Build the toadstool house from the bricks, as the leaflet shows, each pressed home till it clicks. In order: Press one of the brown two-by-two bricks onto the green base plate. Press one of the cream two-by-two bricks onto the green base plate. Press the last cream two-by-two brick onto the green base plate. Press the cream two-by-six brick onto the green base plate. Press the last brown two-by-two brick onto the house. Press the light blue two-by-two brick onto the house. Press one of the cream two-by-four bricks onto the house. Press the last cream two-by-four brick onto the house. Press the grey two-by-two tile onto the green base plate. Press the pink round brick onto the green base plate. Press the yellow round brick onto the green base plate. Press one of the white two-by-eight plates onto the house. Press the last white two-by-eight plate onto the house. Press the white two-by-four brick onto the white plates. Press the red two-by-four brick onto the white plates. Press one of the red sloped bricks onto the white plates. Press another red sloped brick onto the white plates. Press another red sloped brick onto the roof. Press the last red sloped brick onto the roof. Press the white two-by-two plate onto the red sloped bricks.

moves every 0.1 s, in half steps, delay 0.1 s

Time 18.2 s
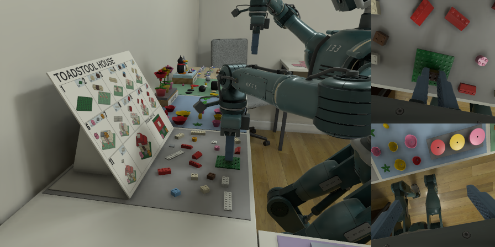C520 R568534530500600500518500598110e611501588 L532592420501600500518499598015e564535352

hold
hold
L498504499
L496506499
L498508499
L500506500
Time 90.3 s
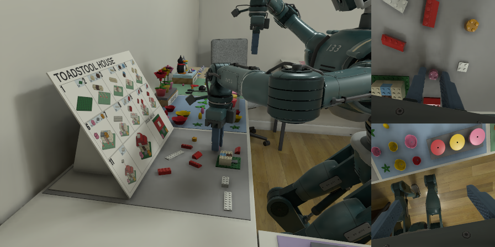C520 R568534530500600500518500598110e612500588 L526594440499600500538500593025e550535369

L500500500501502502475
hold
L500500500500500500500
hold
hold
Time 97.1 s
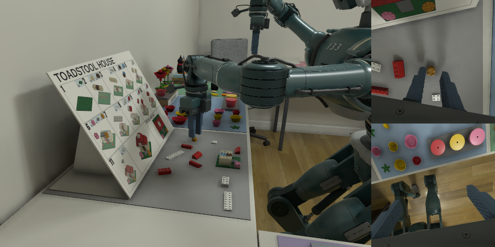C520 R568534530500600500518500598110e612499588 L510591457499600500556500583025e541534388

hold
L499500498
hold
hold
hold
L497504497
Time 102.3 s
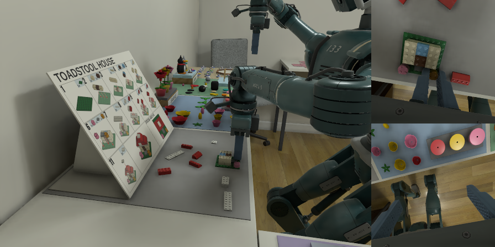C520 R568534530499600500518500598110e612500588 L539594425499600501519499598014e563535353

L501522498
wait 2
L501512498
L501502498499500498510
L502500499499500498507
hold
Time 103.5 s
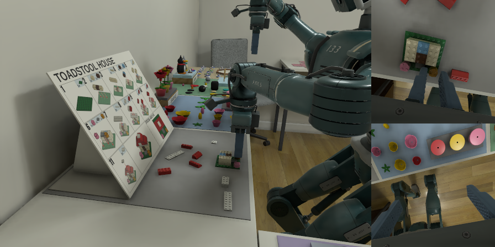C520 R568534530500600500518500598110e612500588 L539590425500600501519499598021e563534354

L441480506500522500540e480488518
L422494509500526500540e471488531
L411504510500528500500
L407506509500528500500
L407504509501526502500
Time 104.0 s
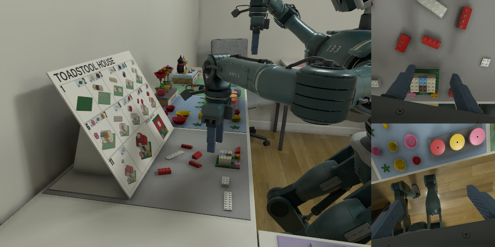C520 R568534530500600500518500598110e612500588 L518587427500600501542499591069e555532362

L407506509501526502500
L411510510500528500500
L427518508500528500500
L448522506501526502500
L474514503499516502500
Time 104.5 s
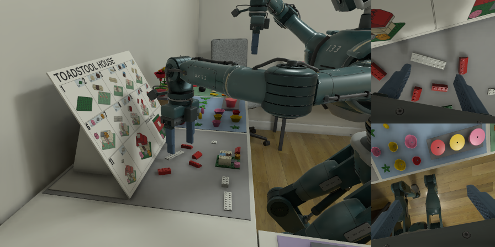C520 R568534530500600500518500598110e612500588 L498590429501600501562498579073e548534372

L492506500
L499502498501500502500
L500500500
L500500500
L497504497
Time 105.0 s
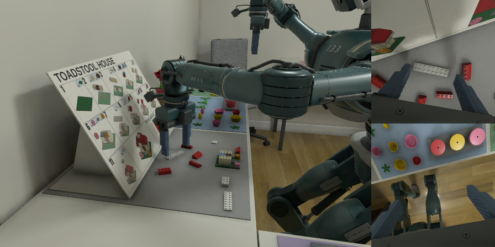C520 R568534530500600500518500598110e612500588 L496591430500600501565499576073e547535374

L494510493
L495520495
L498524501e500500500
L500516500e499498502
L500504500
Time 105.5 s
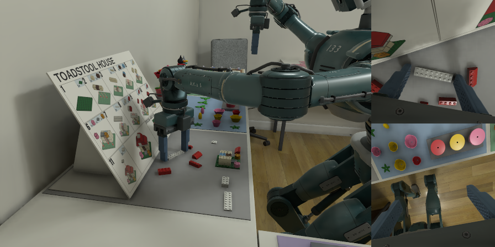C520 R568534530500600500518500598110e612500588 L495595429500600501565499576073e547535374

hold
L500502500500500500460
L500500500500500500460
L502500499500500500460
L502500499500500500460
L500498500500500500490
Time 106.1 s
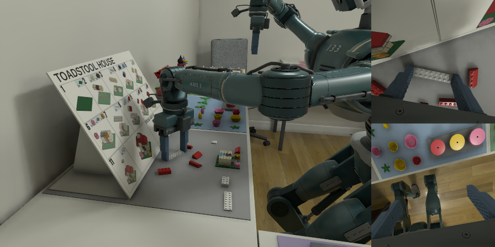C520 R568534530500600500518500598110e612500588 L495595429499600501565500576063e547535374

L498482501500500500490
L504464499500498500490
L528458494500486500500
L556464486500472500500
L581480479500466500500
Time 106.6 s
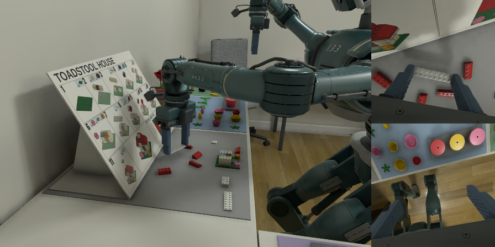C520 R568534530500600500518500598110e612500588 L499588428499600501560500580063e550532369

L597496477499466498500
L604504477501466498500e549498439
L599506477501466498500e549496445
L586508480499466498500
L567510486499468498500
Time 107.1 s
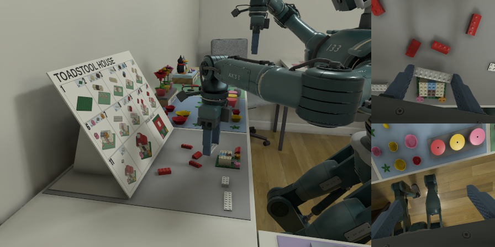C520 R568534530500600500518500598110e612500588 L522587422499600502534499594063e560532356

L537506492499480498500
hold
hold
L498502501500500500500
L500502500
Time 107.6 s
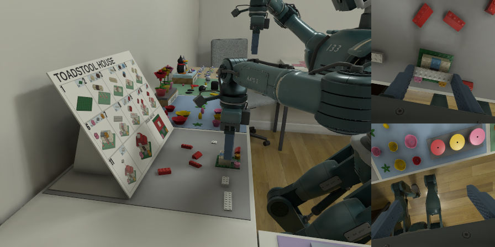C520 R568534530500600500518500598110e612500588 L531588420500600501519499598063e564533352

L500502500
L499504498
L499506498
L500506500
L501504504
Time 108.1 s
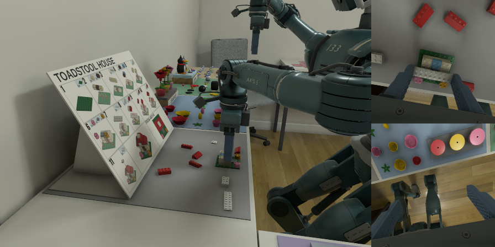C520 R568534530500600500518500598110e612500588 L531589420500600501519499598063e565533352

L502502506
L501502502
L499502496
L498502501
L499502504
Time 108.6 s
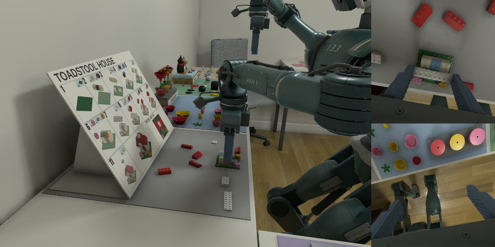C520 R568534530500600500518500598110e612500588 L531589420499600501519499598063e564533352

L498502501
L499504496
L499506496
L499510498
hold
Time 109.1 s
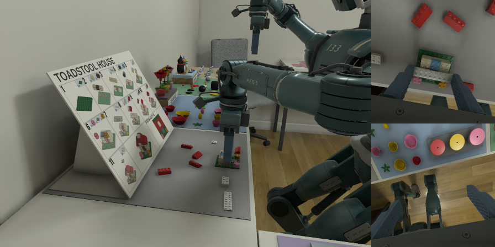C520 R568534530499600500518500598110e612500588 L531589421499600501519499598063e564533352

hold
L499506498
L499502498499500498510
L499500498499500498506
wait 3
L500494500
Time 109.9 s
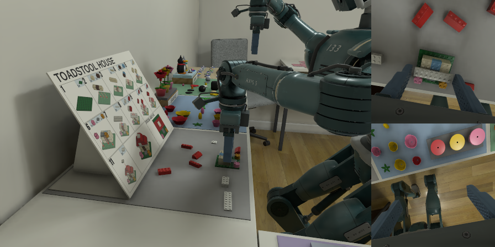C520 R568534530500600500518500598110e612500588 L531589420500600501519499598069e564533352

L500488500501500502500
L501490502
L500496500
hold
L500500500500500500462
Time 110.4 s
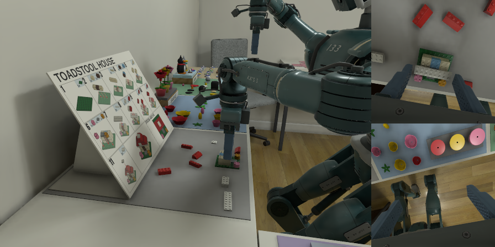C520 R568534530500600500518500598110e612500588 L531588420499600501519499598069e564533352

hold
hold
hold
hold
hold
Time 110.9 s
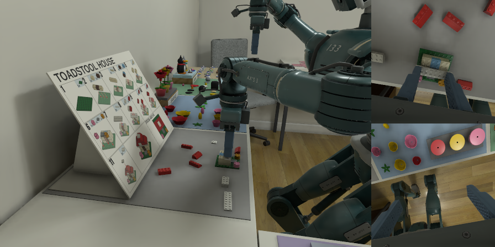C520 R568534530500600500518500598110e612500588 L531588421499600501519499598036e564533352

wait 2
L500502500
L500510500506500498500
L500520500510500497500
L500524500
L500530500
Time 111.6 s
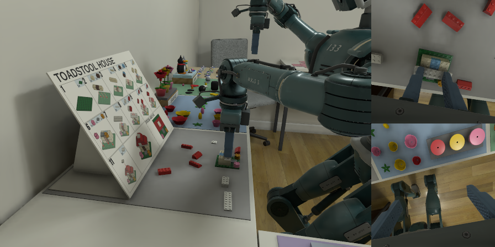C520 R568534530499600500518500598110e612500588 L531588421500600505519495598031e566533351

L500532500490500501500
L499532498482500503500
L499530498486500502500
L499530498
hold
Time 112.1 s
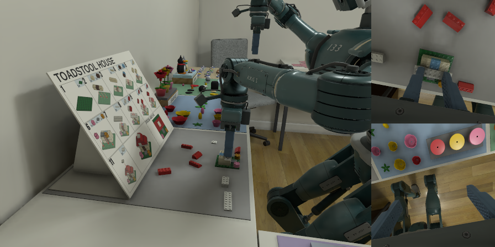C520 R568534531499600500518500598110e612500588 L531588421497600497519504598031e563533353

hold
L499516498503500497500
L499502498507500496500
L499494498
L498488494500498500540
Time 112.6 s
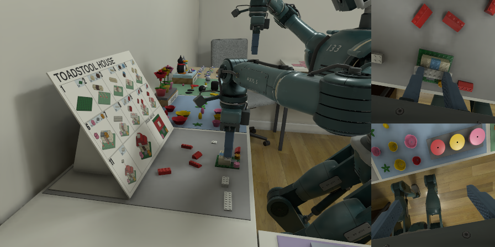C520 R568534530500600500518500598110e612500588 L531589421499600501519499598031e564534352

L494484471500498500540
L490486443500498500538
L489494422500496500500
L486500411
L484504407498496501500
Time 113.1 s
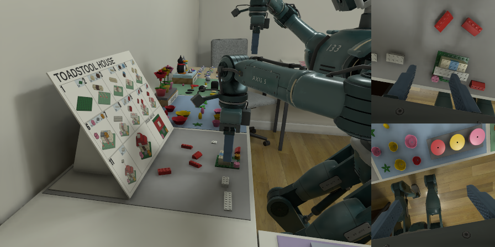C520 R568534530500600500518500598110e612500588 L529586410499600502517499599062e572533346

L484504407498496501500
L485506409500496500500
L486512413500496500500
L489520430500496500500
L493526452498496501500
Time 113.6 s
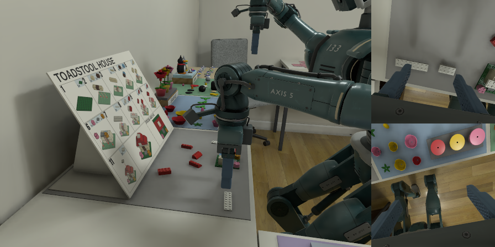C520 R568534530500600500518500598110e612500588 L525587384499600502514498599073e586534339

L495520476
hold
L500500500500500500500
hold
L500500500
L501504496
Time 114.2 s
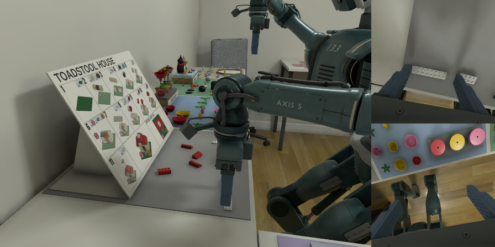C520 R568534530500600500518500598110e612500588 L525591378499600501512499599073e589535338

L504510491
L502520491
L501524498
L500516500
hold
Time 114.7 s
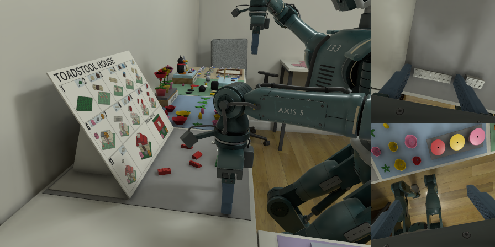C520 R568534530500600500518500598110e612500588 L525595376499600501512499599073e590535337

hold
L500500500500500500460
L500500500500500500460
L500500500500500500460
L500500500500500500490
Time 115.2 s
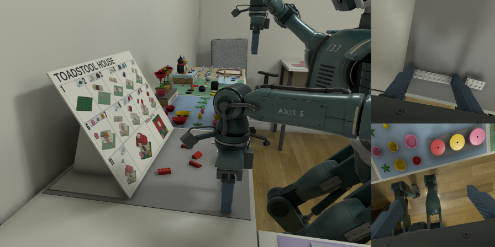C520 R568534530500600500518500598110e612500588 L525595376499600501512499599063e590535337

L500498500500500500490
L500482500500500500490
L501464504
L501456525500502500500
Re500500500 L501458549e474488509
L500474575500504500500
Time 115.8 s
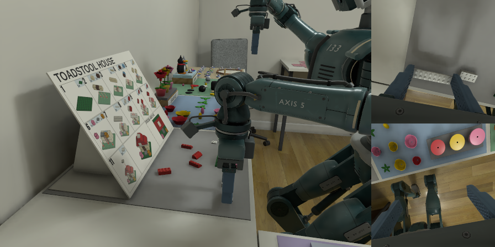C520 R568534530500600500518500598110e612500588 L525589378499600501512499599063e589535338

L502492591500504500500
L505504598500504500500
L503506599502504499500
L502506597502504499500
L502506595500504500500
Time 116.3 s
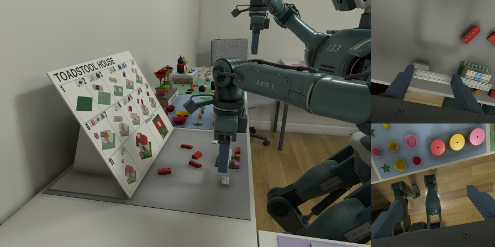C520 R568534530500600500518500598110e612500588 L526586405500600501516499599063e571533347

L502506582500504500500e443494547
L501508562502504499500
L501506533
hold
L500500500
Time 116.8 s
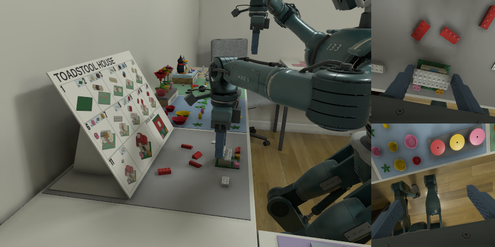C520 R568534530500600500518500598110e612500588 L526588422500600501519499598063e562532355

hold
hold
L499504498
L501508496
L503506497499500498500
L504504499
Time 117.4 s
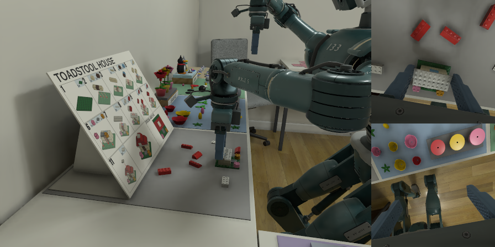C520 R568534530500600500518500598110e612500588 L526589421500600501519499598063e562533354

hold
L502504499
L502504501
L504504505
L502504501
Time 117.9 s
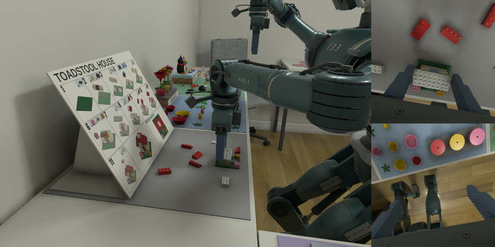C520 R568534530500600500518500598110e612500588 L526589421500600501519499598063e562533354

L501504496
L501506496
L499510498
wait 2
L499506498
L499502498500500500510
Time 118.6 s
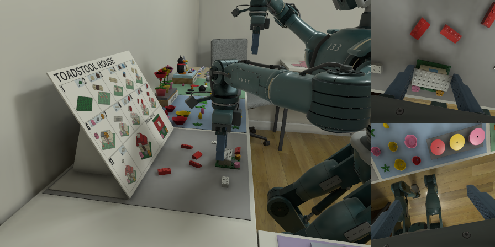C520 R568534530499600500518500598110e612500588 L527589421500600501519499598063e562533354

L499500498500500500506
hold
hold
hold
L500494500
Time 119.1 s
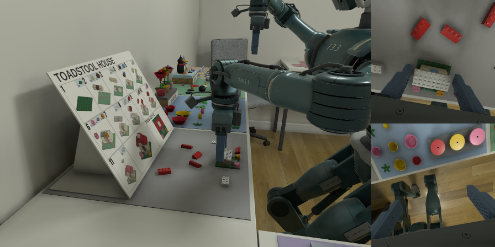C520 R568534530500600500518500598110e612500588 L527589421500600501519499598069e562533354

L501490502498500501500
L501492502
L500496500
hold
hold
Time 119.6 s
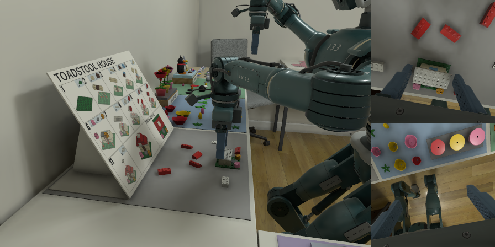C520 R568534530500600500518500598110e612500588 L527588421500600500519500598069e562533355

L498500501500500500462
hold
hold
hold
hold
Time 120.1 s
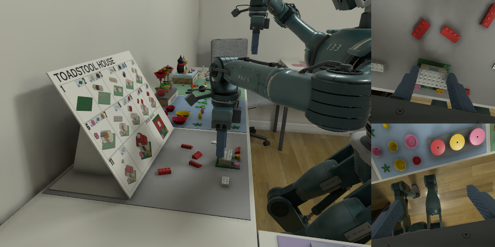C520 R568534530500600500518500598110e612500588 L526588421500600500519500598039e562533355

hold
L502502499
L502512499506500500500
L500520500510500499500
L500524500508500498500
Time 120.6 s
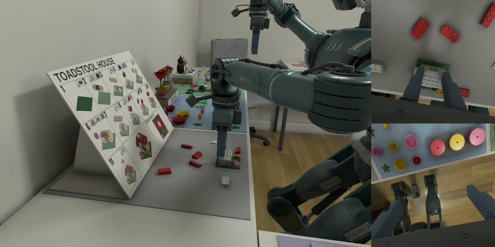C520 R568534530499600500518500598110e612500588 L527588421500600504519496598031e563533353

L500530500501500498500
L500532500490500501500
L500532500482500503500
L500530500486500502500
hold
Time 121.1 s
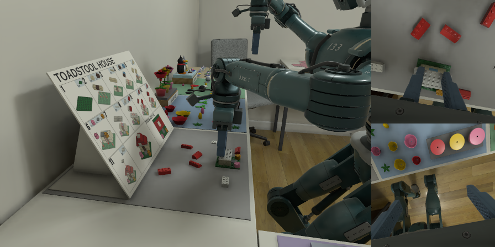C520 R568534530499600500518500598110e612500588 L527588421498600497520503598030e561533355

hold
L499516498503500497500
L499502498507500496500
L500494500
L499488496500500500510
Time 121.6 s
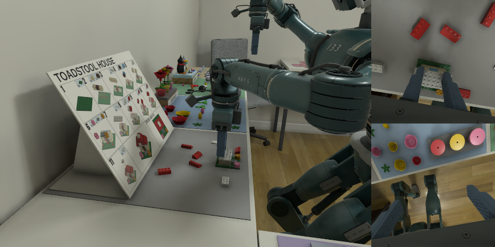C520 R568534530500600500518500598110e612500588 L527588421500600500520500598031e562533355

L499484475
L501488450500498500500
L502494433500496500500
L502502425
L501506421
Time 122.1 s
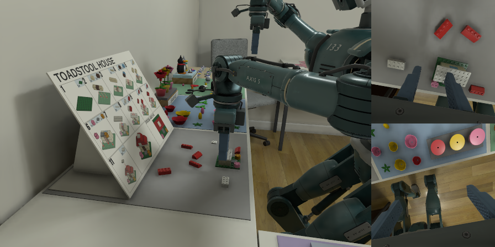C520 R568534530500600500518500598110e612500588 L527586408500600501518499598041e571533347

L500512425498498501500
L501522444
L501528465500498500500
L500518484
hold
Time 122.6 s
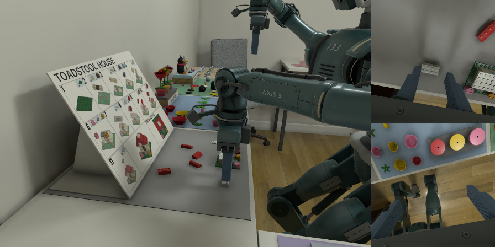C520 R568534530500600500518500598110e612500588 L527591395500600500517500599041e580534341

L500502500
hold
hold
hold
L499504498
L496510495
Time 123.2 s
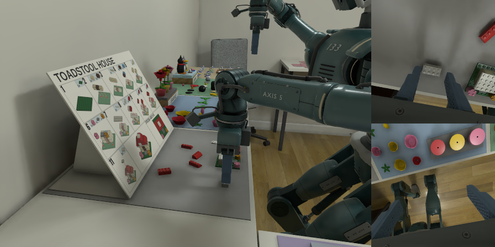C520 R568534530500600500518500598110e612500588 L527591394500600500517500599041e581535341

L496516495500498500500
L499520498
L500514500
hold
hold
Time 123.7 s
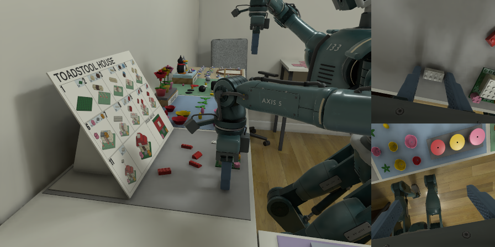C520 R568534530500600500518500598110e612500588 L526595394500600500516500599041e581535341

L500500500501500502460
hold
L500500500500500500500
hold
hold
hold
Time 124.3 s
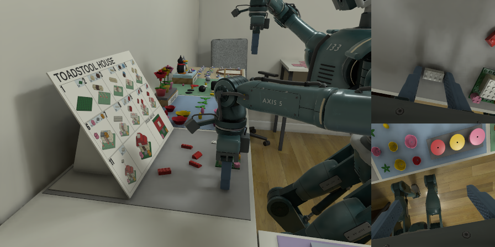C520 R568534530500600500518500598110e612500588 L526595394499600500516500599032e581535341

hold
hold
L500496500
L500480500
L500466500500498500500
L501468502500484500500
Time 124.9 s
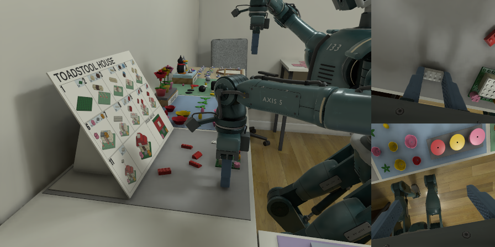C520 R568534530500600500518500598110e612500588 L526592394499600500516500599031e581535341

L501476504500470500500
Re502500499 L501480510500464500500e493490504
L500482515500464500500
L501486518500464500500
L504492522500464500500
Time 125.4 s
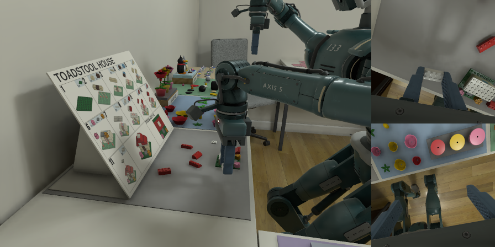C520 R568534530500600500518500598110e612500588 L527586396499600500491500600031e580533342

L503496524500464500500
L503498524500464500500
L503500524500464500500
L503502524502464499500
L503504524502462499500
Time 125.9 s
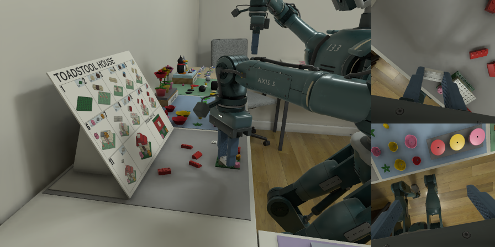C520 R568534530500600500518500598110e612500588 L527585403499600500454500589031e575533344

L503502524500462500500
L503502526500464500500
L503502526500464500500e483494513
L503502524500464500500e483492513
L503502524500464500500
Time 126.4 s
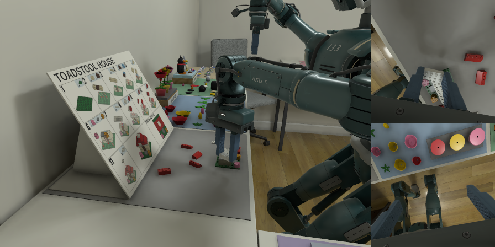C520 R568534530500600500518500598110e612500588 L528585410500600500426500568031e570532348

L503504524500464500500
L503504524500464500500
L503504524502462499500
L502504522502462501500
L503504518501464502500
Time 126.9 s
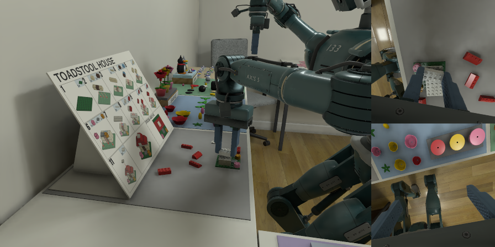C520 R568534530500600500518500598110e612500588 L529586416500600500409500542031e567532350

L502504516500466500500
L500502508500478500500
hold
L500500500
hold
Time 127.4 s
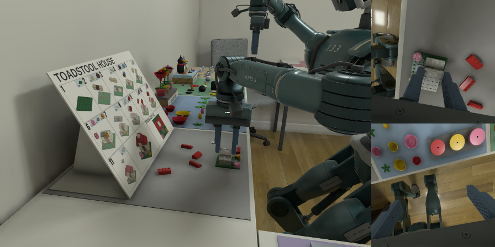C520 R568534530500600500518500598110e612500588 L529587419499600500402499519031e565533352

hold
L501502502
L499504502498500499500
L499506502
L500506500
L503504497
L505502496
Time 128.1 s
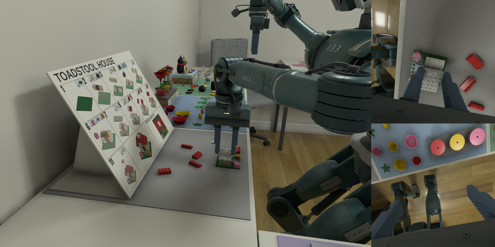C520 R568534530500600500518500598110e612500588 L529588419500600499402500519031e564533353

L501502498
L496502499
L499502498
L503502497
L501502498
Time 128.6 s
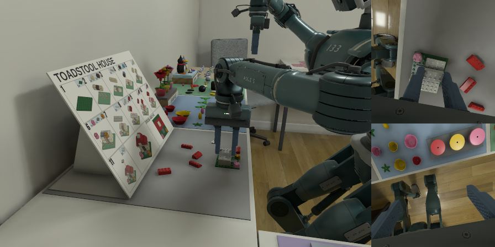C520 R568534530500600500518500598110e612500588 L529588419500600499402500519031e564533353

L496504501
L496510501
L496516501
L498522501499500502500
L498528501496500501500
